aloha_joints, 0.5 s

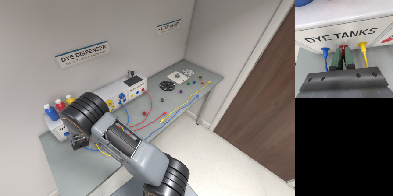R joints -26 49 108 34 -36 161, 602 191 60, 84 4 -55, 8 -99 6, 11. Torso joints 515. Base. Camera 5 117 747, 57 -43 -70, -60 -80 0
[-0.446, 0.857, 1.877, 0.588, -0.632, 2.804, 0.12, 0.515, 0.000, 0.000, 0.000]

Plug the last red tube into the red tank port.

[-0.429, 0.896, 1.798, 0.565, -0.621, 2.802, 0.00, 0.515, 0.000, 0.000, 0.000]
